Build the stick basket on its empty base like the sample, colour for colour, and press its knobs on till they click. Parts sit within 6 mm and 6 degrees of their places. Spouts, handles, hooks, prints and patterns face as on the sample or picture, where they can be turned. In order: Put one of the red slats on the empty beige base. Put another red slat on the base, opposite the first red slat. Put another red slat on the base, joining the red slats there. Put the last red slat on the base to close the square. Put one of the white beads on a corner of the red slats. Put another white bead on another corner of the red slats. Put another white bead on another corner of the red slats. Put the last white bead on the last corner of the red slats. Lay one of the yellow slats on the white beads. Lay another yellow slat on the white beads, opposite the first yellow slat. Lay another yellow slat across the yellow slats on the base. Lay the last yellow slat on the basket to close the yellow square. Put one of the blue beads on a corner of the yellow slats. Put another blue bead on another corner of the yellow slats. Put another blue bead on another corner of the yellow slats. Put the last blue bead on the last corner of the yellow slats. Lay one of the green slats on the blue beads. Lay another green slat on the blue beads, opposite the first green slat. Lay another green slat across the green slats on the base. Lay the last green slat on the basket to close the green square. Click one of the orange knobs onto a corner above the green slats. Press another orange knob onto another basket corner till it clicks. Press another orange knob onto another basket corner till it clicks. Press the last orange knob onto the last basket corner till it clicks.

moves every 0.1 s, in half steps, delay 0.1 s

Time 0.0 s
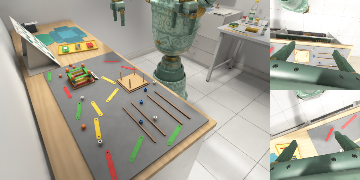C540 R473586521500600500546500411110e465529594 L554574444501600500546499411110e623507465

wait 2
L503502497501500502500
L506506493505498506500
L508510488507496510500e527536481
R503498501 L510516482510496513500e534552473
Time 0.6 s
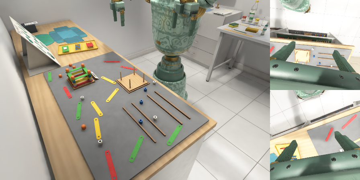C540 R473586521500600500546500411110e465529594 L555575443497600503547504412110e626511463

L507524481512496517500e538564467
L501534482515498518500e535576462
L493542485517500519500e528590454
L481550491520506519500e516604449
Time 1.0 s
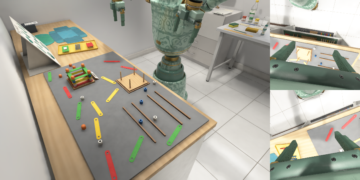C540 R473586521500600500546500411110e465529594 L555582439484598513547520414110e633527455

L464556499520510519500e502610446
L447560509519516518500e478612442
L429558522516522517500e456610441
L414552533513528514500e431598441
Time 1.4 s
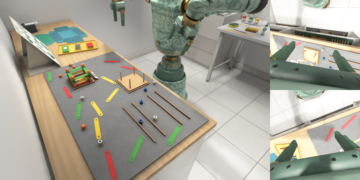C540 R473586521500600500546500411110e465529594 L545595440474592530533538414110e629550443

L401544543507534510500
L394534553501538506500e389566450
L391528561495540504500e376540460
L394518562490540502500e370516471
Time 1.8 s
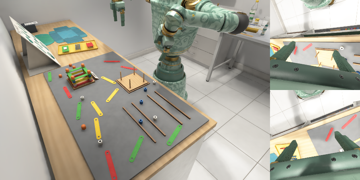C540 R473586521500600500546500411110e465529594 L523603451479590539507541409110e606565433

L402514560484540499500e369498483
L411512556479538497500e372482495
L421508549476534496500e377470505
L431504541473530495500e392460514
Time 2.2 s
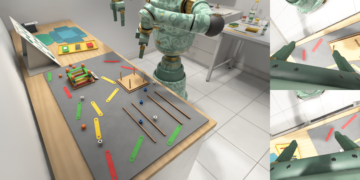C540 R473586521500600500546500411110e465529594 L503606463491595530481528406110e578562431

L442502531472526495500e406454521
L454498523470522496500e423452524
L461494516472518497500e435458525
L468492508477514497500e445466525
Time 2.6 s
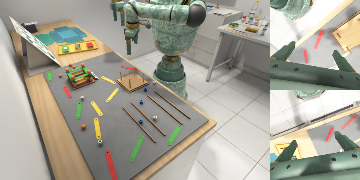C540 R473586521500600500546500411110e465529594 L492606468499599511466510407110e561552436

L476494505481512498500e465468520
L486494502487508500500
L495494502492504502500
L498498501
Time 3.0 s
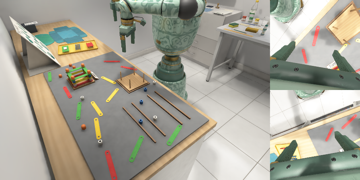C540 R473586522500600500546500411110e465529594 L489605468500600500460500408110e555547439

hold
hold
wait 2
L502542499499500498460
L502584499499498498460
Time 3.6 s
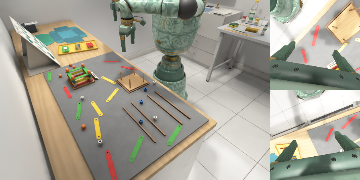C540 R473586521500600500546500411110e465529594 L488606468499600500460500408110e555549439

L503600501500498500460
L503588501500500500462
L503554501
hold
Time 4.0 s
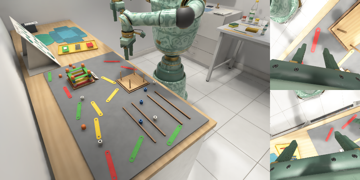C540 R473586521500600500546500411110e465529594 L489625468501600500460500408032e553559439

hold
hold
hold
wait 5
L496532500501500502500
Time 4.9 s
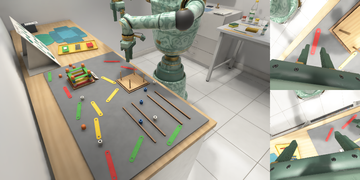C540 R473586521500600500546500411110e465529594 L489626468501600500460500408032e553559439

L493564499
L495568498
L497550499
L501528502
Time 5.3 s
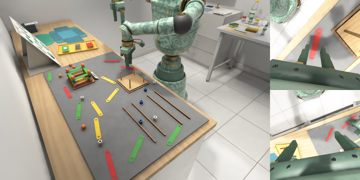C540 R473586521500600500546500411110e465529594 L488637468500600500460501408032e552566440

L503512501
L503504501
hold
hold
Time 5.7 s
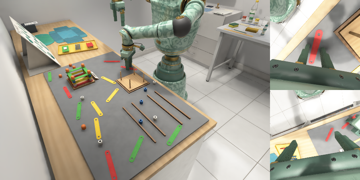C540 R473586521500600500546500411110e465529594 L488640468500600500460500408032e552567440

L500500500500500500478
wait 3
L501500502500500500492
hold
hold
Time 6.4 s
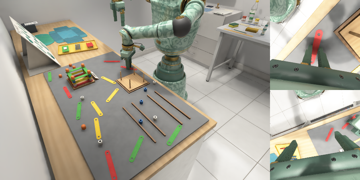C540 R473586521500600500546500411110e465529594 L488640468500600500460500408017e552567440

L502478499
L505454496500502500500
L509432485500510500500
L515426471500520500500
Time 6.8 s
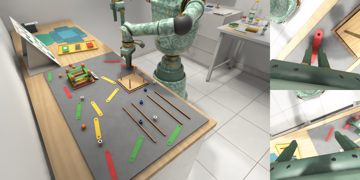C540 R473586521500600500546500411110e465529594 L489632467500600500457500410017e554563438

L523434454500528500500
L530450440500532500500
L536468429500532500500
L538482423500532500500
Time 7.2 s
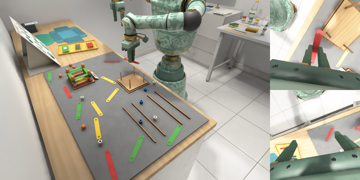C540 R473586521500600500546500411110e465529594 L494621455499600500439500421017e564559434

L538494425500532500500
L536498429500530500500
L529500438498528501500
L522500452498526501500
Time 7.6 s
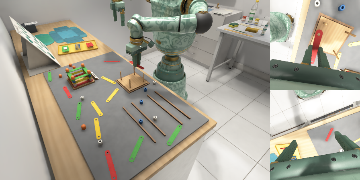C540 R473586521500600500546500411110e465529594 L501620440500600501423500437017e574561432

L513498474497516499500
L506498493499506498500
hold
hold
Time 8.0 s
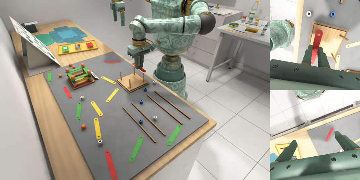C540 R473586521500600500546500411110e465529594 L503620436500600500418500443017e575561432

L500508500
L500516500497500499500
L500522500
L499526503
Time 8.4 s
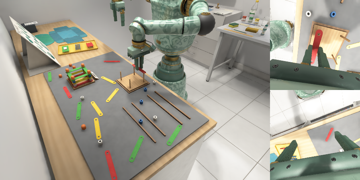C540 R473586521500600500546500411110e465529594 L503623436501600499418500443017e575563432

L500540500
L500554500
L500558500e496518500
L501550502
